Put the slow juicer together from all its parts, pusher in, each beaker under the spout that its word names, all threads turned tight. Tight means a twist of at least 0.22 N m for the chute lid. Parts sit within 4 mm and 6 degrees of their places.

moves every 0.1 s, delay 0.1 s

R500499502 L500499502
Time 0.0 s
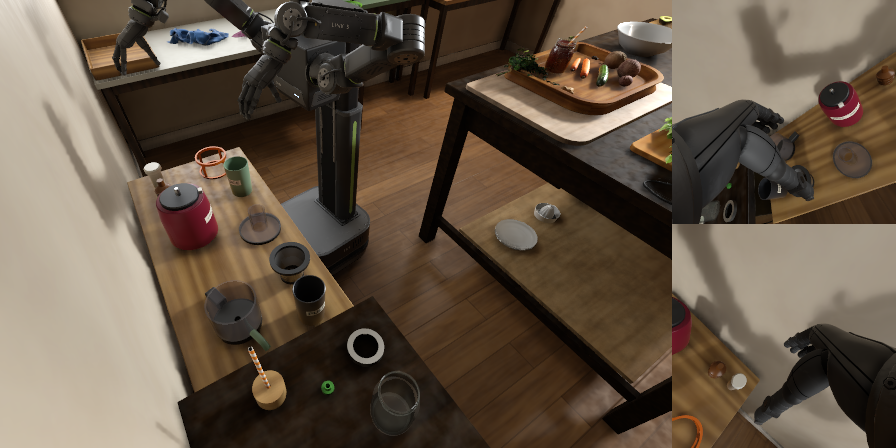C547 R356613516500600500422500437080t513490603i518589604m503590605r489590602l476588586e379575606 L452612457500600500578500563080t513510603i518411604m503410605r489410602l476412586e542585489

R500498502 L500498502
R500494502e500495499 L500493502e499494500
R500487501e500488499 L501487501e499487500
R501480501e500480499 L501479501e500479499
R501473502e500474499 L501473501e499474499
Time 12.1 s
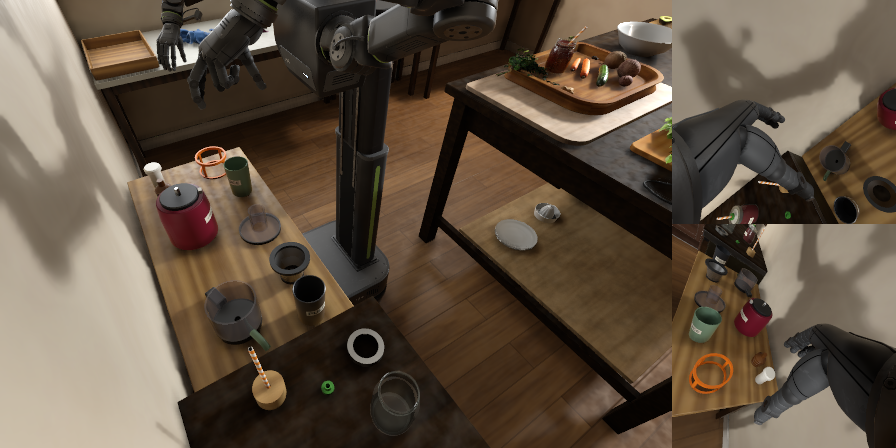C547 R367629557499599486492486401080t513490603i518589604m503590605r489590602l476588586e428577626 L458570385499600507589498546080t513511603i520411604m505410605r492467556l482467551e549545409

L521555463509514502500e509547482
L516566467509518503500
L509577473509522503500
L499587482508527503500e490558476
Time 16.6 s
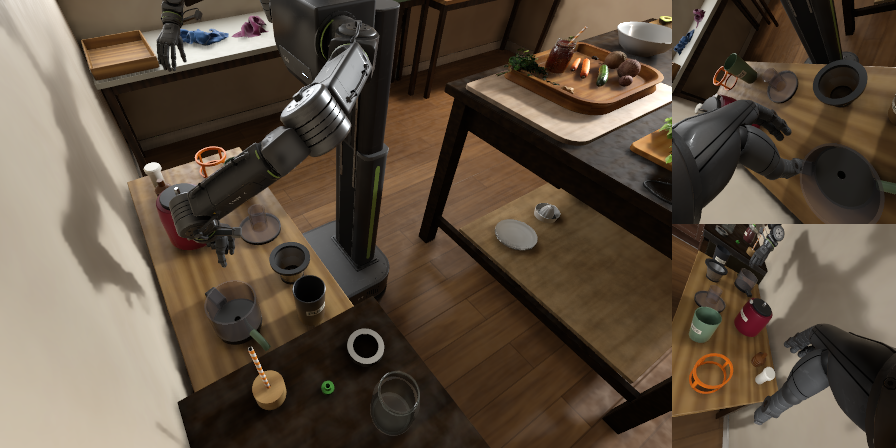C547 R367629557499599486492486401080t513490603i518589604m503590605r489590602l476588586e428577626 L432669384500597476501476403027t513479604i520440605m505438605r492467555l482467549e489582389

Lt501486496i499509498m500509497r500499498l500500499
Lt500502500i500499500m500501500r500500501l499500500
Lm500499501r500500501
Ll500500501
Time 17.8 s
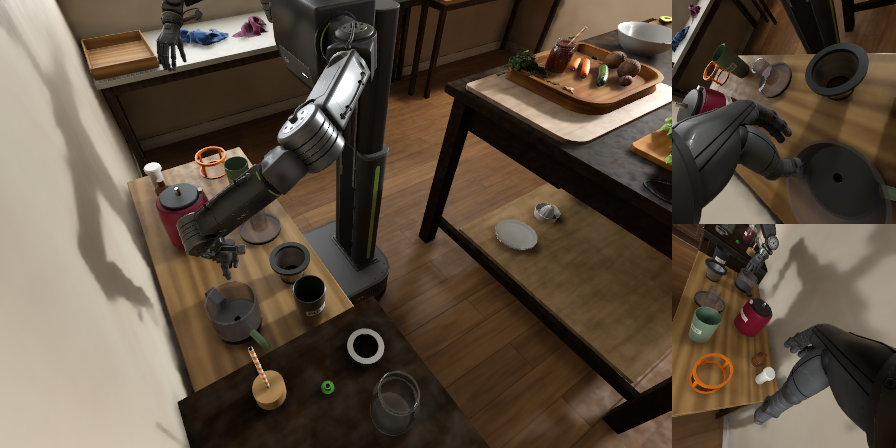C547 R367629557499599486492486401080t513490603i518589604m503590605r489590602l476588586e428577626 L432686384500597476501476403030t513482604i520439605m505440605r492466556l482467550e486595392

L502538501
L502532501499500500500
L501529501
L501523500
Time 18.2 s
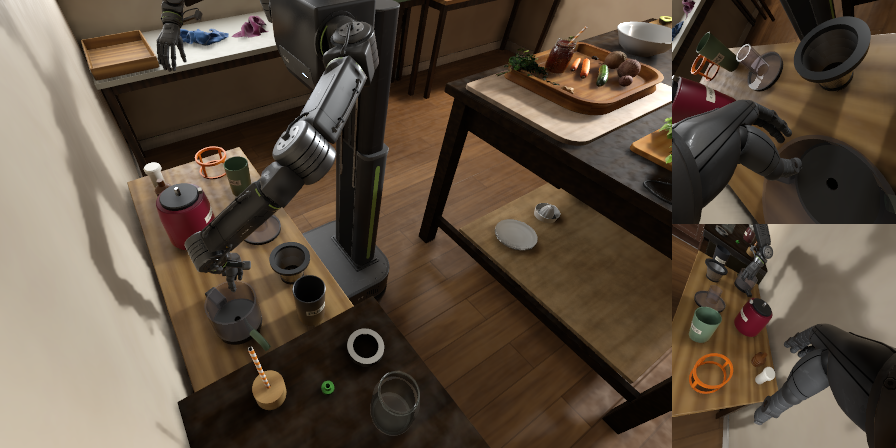C547 R367629557499599486492486401080t513490603i518589604m503590605r489590602l476588586e428577626 L433698384501597476501476403030t513482604i520439605m505440605r492466556l482467550e482604395

L501515500
hold
hold
hold
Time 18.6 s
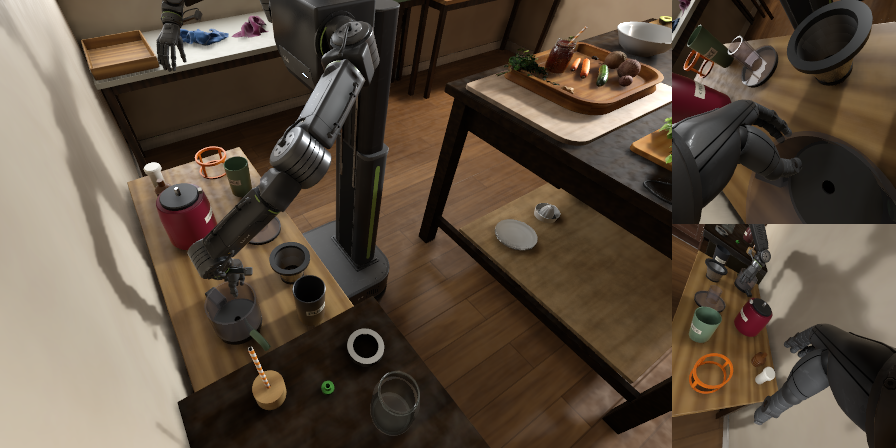C547 R367629557499599486492486401080t513490603i518589604m503590605r489590602l476588586e428577626 L433702384501597476501476403030t513482604i520439605m505440605r492466556l482467550e481607397

hold
L501499500t500496500i500505500m500505500
hold
Li500505500m500505500
Lt500497500i500505500m500505500
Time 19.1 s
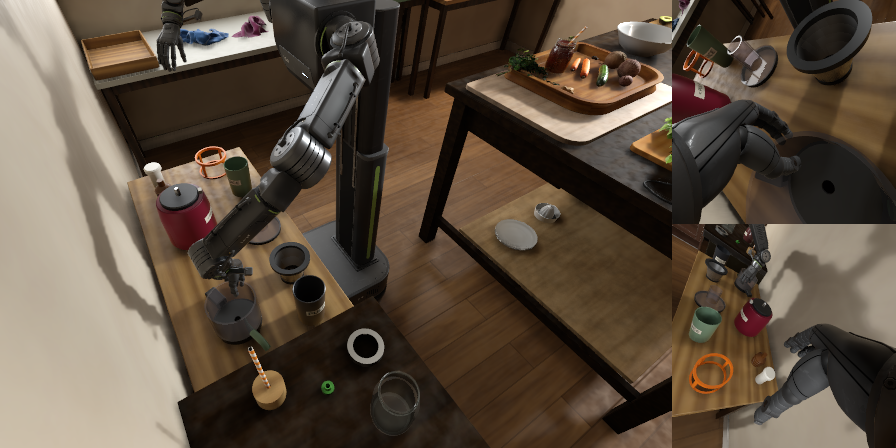C547 R367629557499599486492486401080t513490603i518589604m503590605r489590602l476588586e428577626 L433702384501597476501476403022t513479604i520444605m505444605r492466556l482467550e481607397

Lt500497500i500505500m500505500
Li500505500m500505500
Lt500497500i500505500m500506500
Lt499497500i500505500m500506500
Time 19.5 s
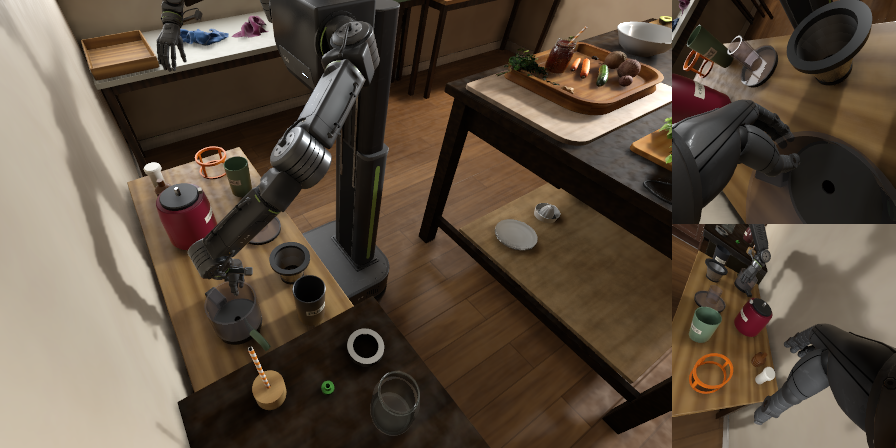C547 R367629557499599486492486401080t513490603i518589604m503590605r489590602l476588586e428577626 L433702384501597476501476403013t513476604i520450605m505450606r492466556l482467550e481607397

Lt499497501i500505500m500506500
Lt500496501i500506500m500502500
Lt500496500i500506500m500500499
Lt500494499
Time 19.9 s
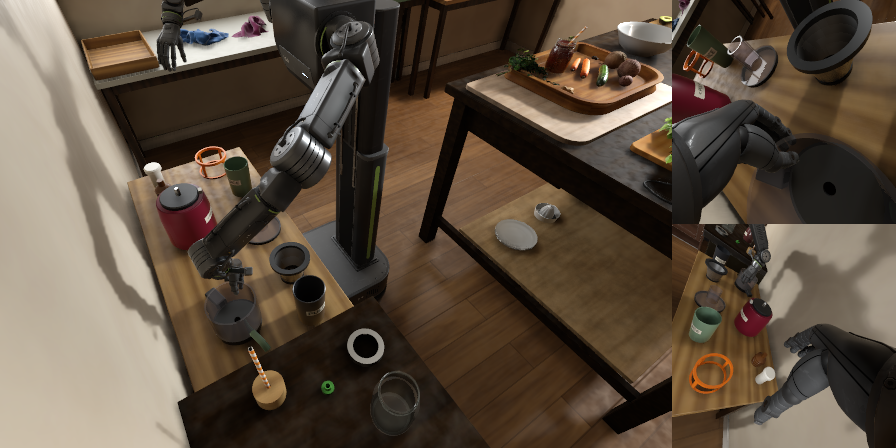C547 R367629557499599486492486401080t513490603i518589604m503590605r489590602l476588586e428577626 L433701384501597476501476403005t513472605i520455606m505454606r492466556l482467550e481607397

Lt500493499i500500499
Lt500498500i499503499m500501500
L501494500t501487495i498509496m499506497r500500498l500500499
L501485500t503476489i496514494m499512494l500500498
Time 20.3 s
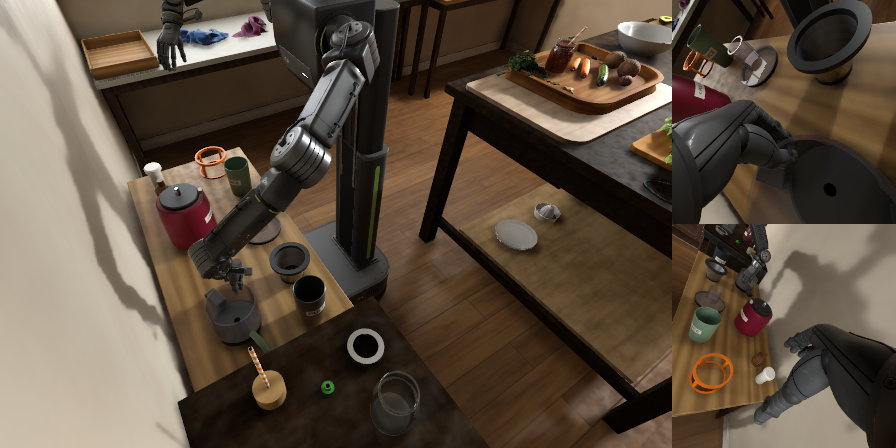C547 R367629557499599486492486401080t513490603i518589604m503590605r489590602l476588586e428577626 L433701384501597476501476403001t512470605i520457606m505455605r492466556l482467550e481607397

L501473500t505468483i495517492m499514492r500500497l501500498e507478490
L501462501i494515493m499510494l501500498e511470487
L501457501i494513493r500500498l501499498e512468487
L501459501i495514493m499511494r500500498e513471490
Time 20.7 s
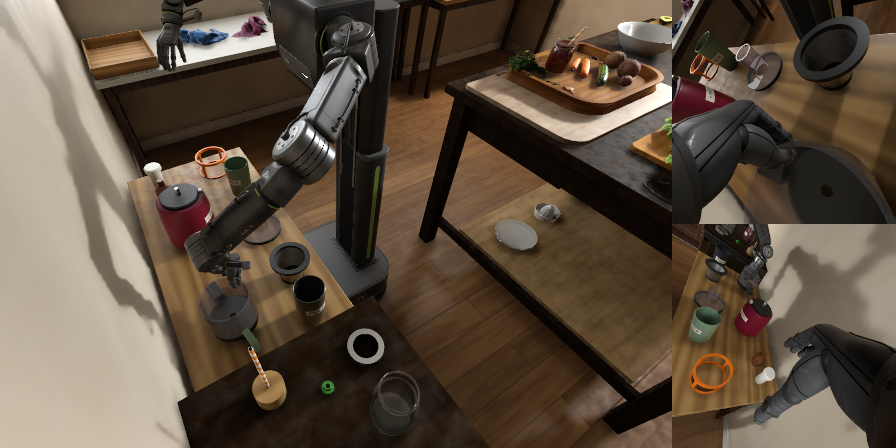C547 R367629557499599486492486401080t513490603i518589604m503590605r489590602l476588586e428577626 L433692384500597476501476403000t512469604i521459605m507457604r492466553l483467547e484599393

L501468501r500500498l500500498
L501480500
Lt506470484m499512493r500500498l500500498
hold
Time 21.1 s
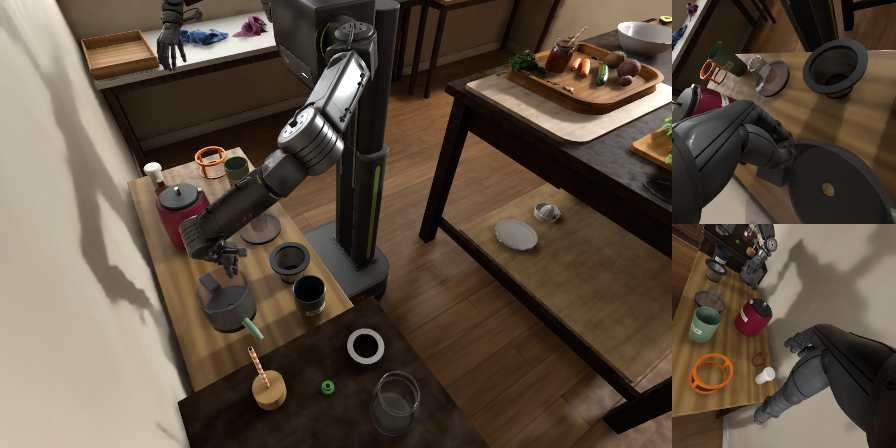C547 R367629557499599486492486401080t513490603i518589604m503590605r489590602l476588586e428577626 L433684384501597476500476403000t512469604i520458606m504457604r492466551l482467545e487594391

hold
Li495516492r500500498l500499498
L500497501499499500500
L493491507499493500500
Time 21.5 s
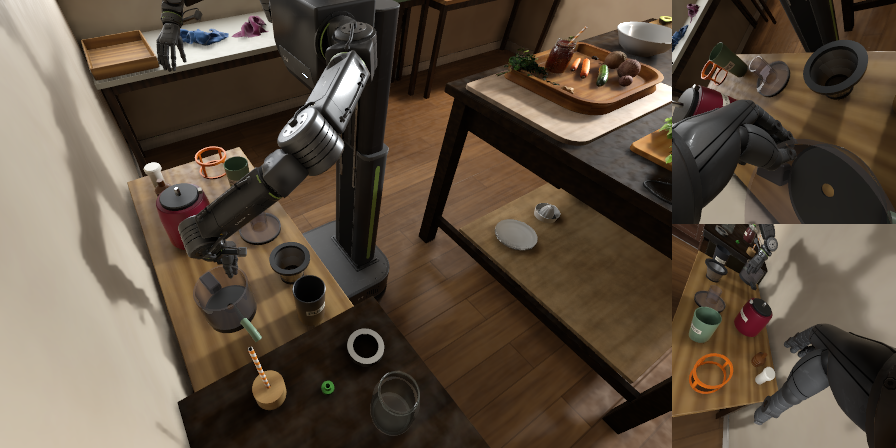C547 R367629557499599486492486401080t513490603i518589604m503590605r489590602l476588586e428577626 L433684384501597476501476403000t512469604i520458605m505457604r492466548l482466543e487594391

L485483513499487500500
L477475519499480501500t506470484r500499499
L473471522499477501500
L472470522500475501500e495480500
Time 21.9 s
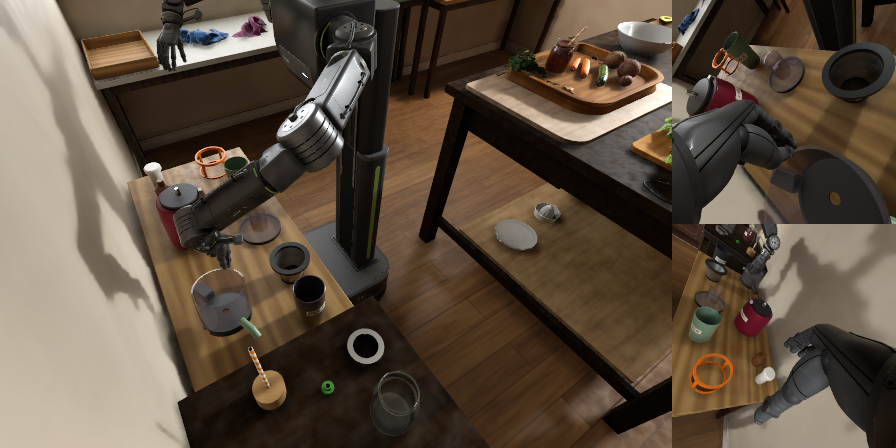C547 R367629557499599486492486401080t513490603i518589604m503590605r489590602l476588586e428577626 L427678388505597475518475405000t512461602i519462604m505459603r492465547l482465543e486590390

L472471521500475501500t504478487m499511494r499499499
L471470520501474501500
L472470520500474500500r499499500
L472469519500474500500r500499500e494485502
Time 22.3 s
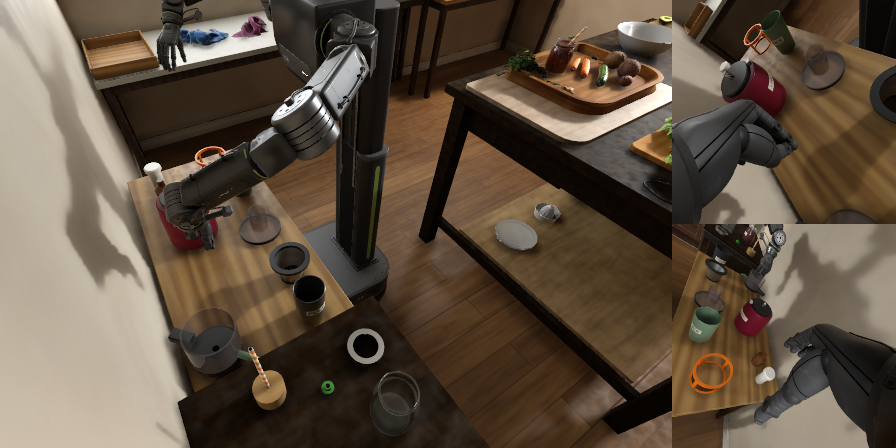C547 R367629557499599486492486401080t513490603i518589604m503590605r489590602l476588586e428576626 L418668395511597478543475413000t512460601i519462604m505459603r491465547l482465543e484583391

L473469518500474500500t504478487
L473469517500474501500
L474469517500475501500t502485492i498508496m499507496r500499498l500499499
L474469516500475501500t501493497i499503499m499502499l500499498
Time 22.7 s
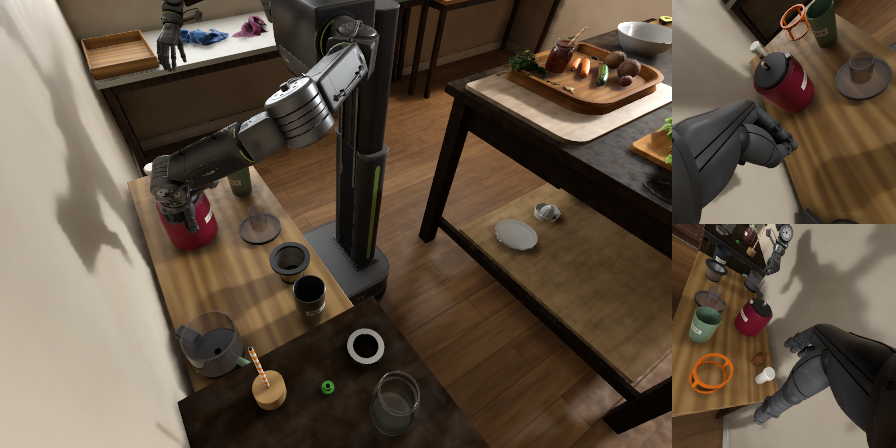C547 R367629557499599486492486401080t513490603i518589604m503590605r489590602l476588586e428577626 L409659401517597481566475429000t512460601i520462604m504460603r492464547l482465543e482578392

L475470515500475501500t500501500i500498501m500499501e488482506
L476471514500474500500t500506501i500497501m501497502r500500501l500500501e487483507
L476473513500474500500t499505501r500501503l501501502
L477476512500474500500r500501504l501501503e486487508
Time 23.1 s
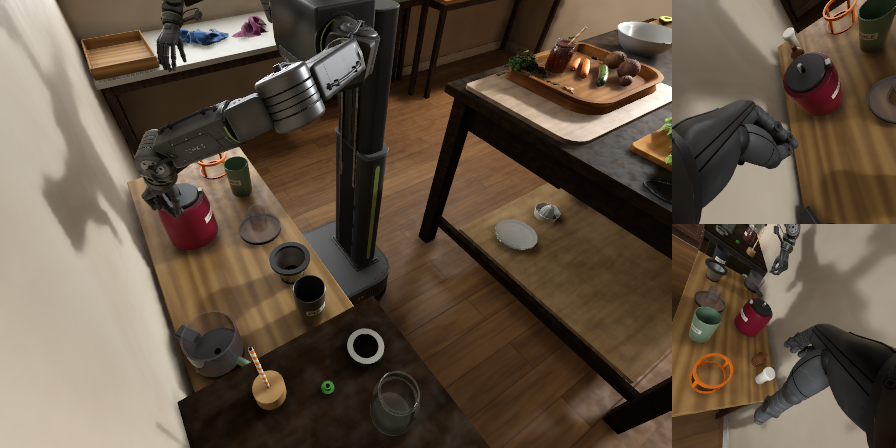C547 R367629557499599486492486401080t513490603i518589604m503590605r489590602l476588586e428577626 L401650406521597486583475450000t512462601i521461605m504459604r492464547l482465542e478572394

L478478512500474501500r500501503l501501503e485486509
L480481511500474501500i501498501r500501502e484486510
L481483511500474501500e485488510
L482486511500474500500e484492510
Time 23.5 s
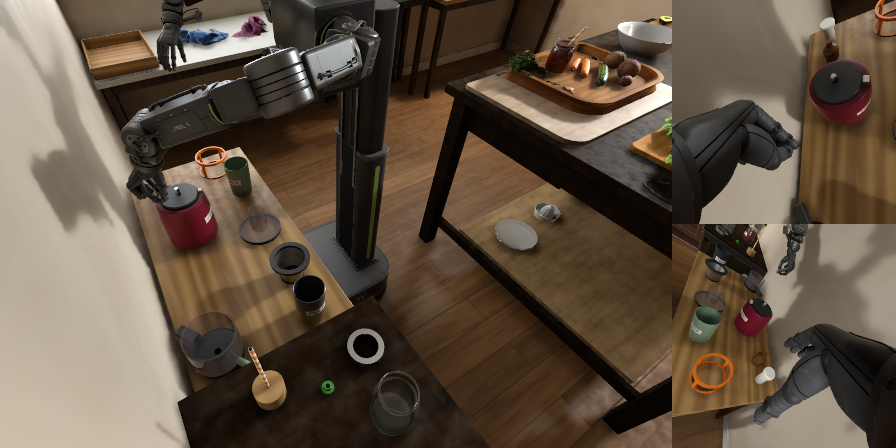C547 R367629557499599486492486401080t513490603i518589604m503590605r489590602l476588586e428577626 L394644410524597492594475475000t512462601i521460605m504459604r492465550l482466545e474567397

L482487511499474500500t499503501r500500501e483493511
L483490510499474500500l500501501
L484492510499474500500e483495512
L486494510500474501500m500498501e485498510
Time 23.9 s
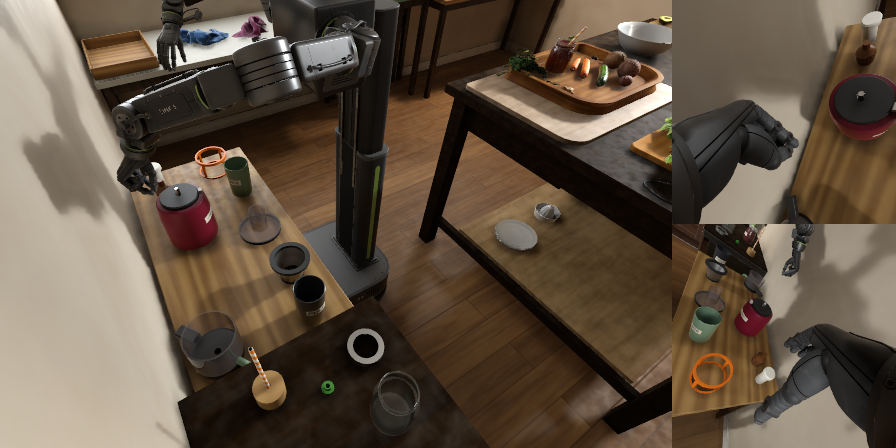C547 R367629557499599486492486401080t513490603i518589604m503590605r489590602l476588586e428577626 L388640414526597499597475503000t512462601i521459605m504459604r492465551l482466546e469565400

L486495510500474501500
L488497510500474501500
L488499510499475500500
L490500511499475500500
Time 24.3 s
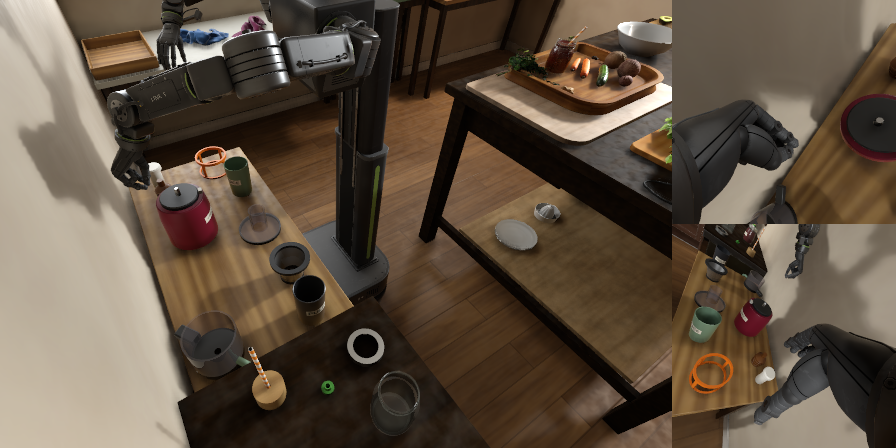C547 R367629557499599486492486401080t513490603i518589604m503590605r489590602l476588586e428577626 L384639417524597506592475529000t512464602i521459605m504457605r492465551l482467546e464564404

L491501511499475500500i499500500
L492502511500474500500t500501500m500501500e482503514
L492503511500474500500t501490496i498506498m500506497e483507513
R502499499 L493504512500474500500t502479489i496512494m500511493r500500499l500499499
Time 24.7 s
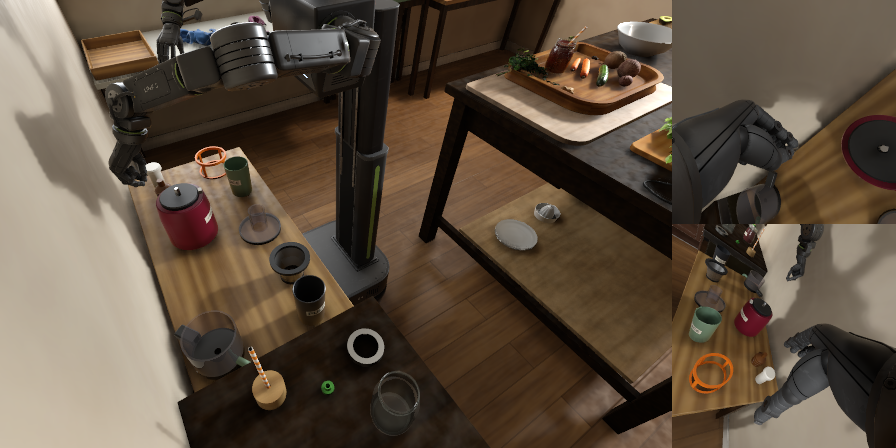C547 R367629557499599486492486401080t513490603i518589604m503590605r489590602l476588586e428577626 L380640421522597512580475554000t512464602i521459605m504458605r492465551l482467546e458564409

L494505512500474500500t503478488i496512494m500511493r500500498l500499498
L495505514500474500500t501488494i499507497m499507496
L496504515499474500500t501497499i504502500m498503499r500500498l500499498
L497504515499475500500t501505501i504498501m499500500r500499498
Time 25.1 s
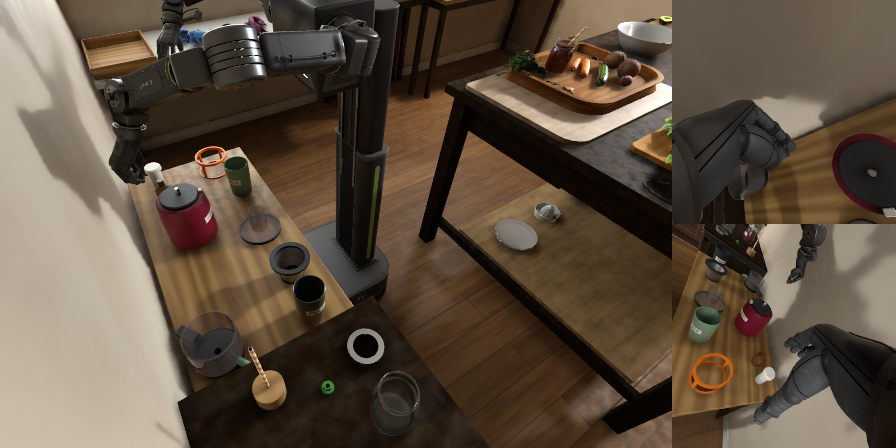C547 R367629557499599486492486401080t513490603i518589604m503590605r489590602l476588586e428577626 L378642425518597518562475574000t510460600i520462604m502457605r492465549l482466544e453565414

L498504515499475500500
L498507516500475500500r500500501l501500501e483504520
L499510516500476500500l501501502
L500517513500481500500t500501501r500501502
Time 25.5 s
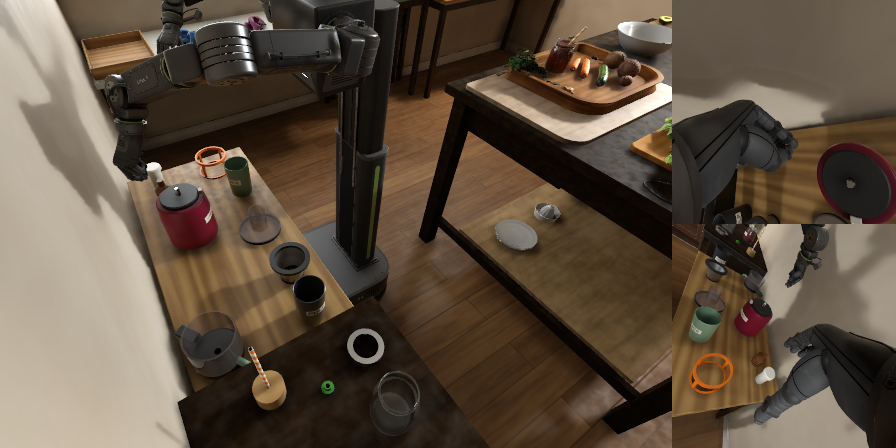C547 R367629557499599486492486401080t513490603i518589604m503590605r489590602l476588586e428577626 L377644431513597522539475588000t511464601i521459605m504456605r492465549l482465544e448566419

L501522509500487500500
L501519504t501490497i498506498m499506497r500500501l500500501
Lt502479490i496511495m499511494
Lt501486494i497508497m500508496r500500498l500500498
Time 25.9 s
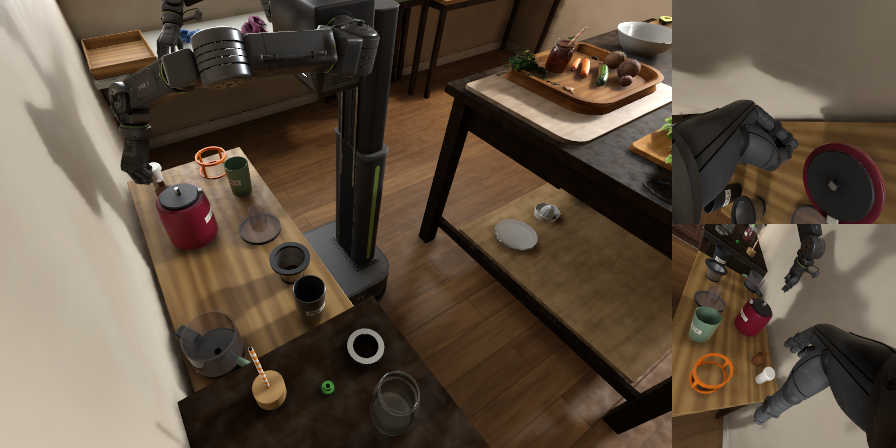C547 R367629557499599486492486401080t513490603i518589604m503590605r489590602l476588586e428577626 L376650433511597523529475592000t511461601i520462604m503458605r492465550l482466546e445570422

Lt500497499i499501500m501503499
Lt499508503i500496501m502498501r499500498
Lr499499499l500499499
L504501497500504500500t498508502i501496501m501498500r500499500l500500501
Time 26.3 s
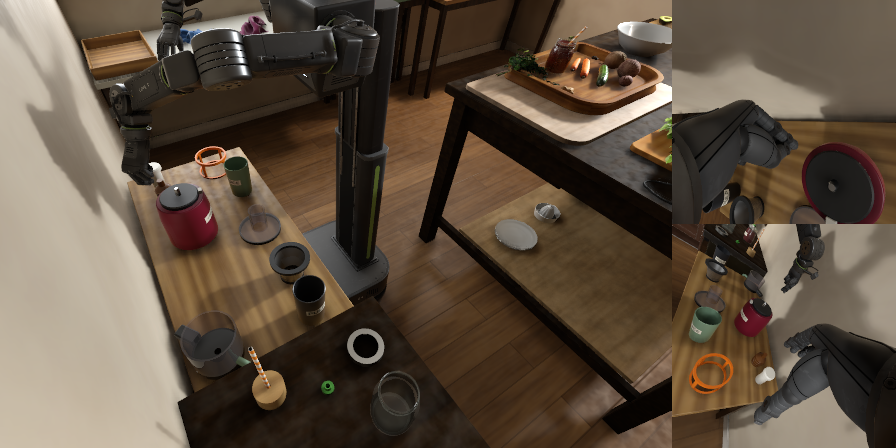C547 R367629557499599486492486401080t513490603i518589604m503590605r489590602l476588586e428577626 L376650433511597523529475592000t512459600i520461605m504458605r491465548l482466543e445570422

L508503493500512500500t497514502i502489503m501491501r500500502l501501502e507505488
L512506489500519500500t497521503i503482503m501486502r500501505l500501504e514506480
L515507487500524501500t498523502i503481502m500484501r500501504l500502503
L516508486500526501500t500514501i501485500m500487500l500500502
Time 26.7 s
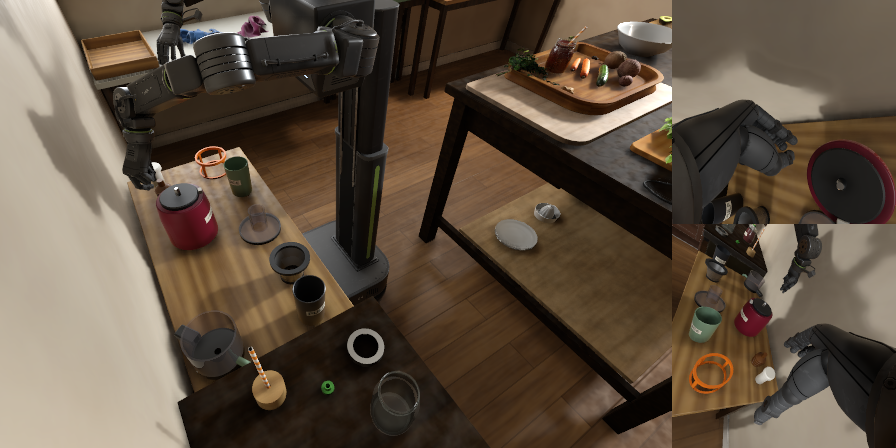C547 R367629557499599486492486401080t513490603i518589604m503590605r489590602l476588586e428577626 L379652430514597521543475587017t509477603i522447608m505446606r492466552l482467547e449571417

L516507486500526501500i499495498r500500502l500500501
L516508486500526500500t501501501i498495499m501496500l501500501
L516508486501526500500t501500501i499498499m501499500r500500502l500500501
L516508486501526500500t502499501r500500502l500500501
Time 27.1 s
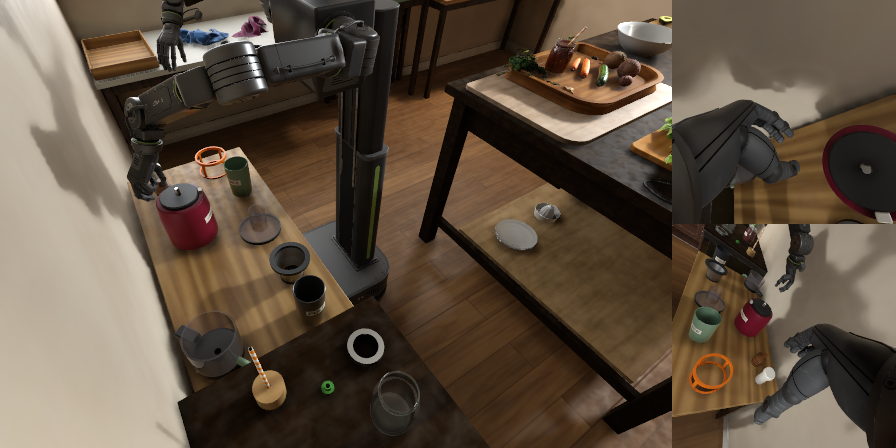C547 R367629557499599486492486401080t513490603i518589604m503590605r489590602l476588586e428577626 L384654426519597516566475571031t510483604i521440606m505439606r492466554l482467548e455572410

L516508486501526500500l500500502
L516508486500526501500i499500500e518503484
L516508486500526501500r500501501e519505484
L516508486500526501500t501499501m500501500e521509483
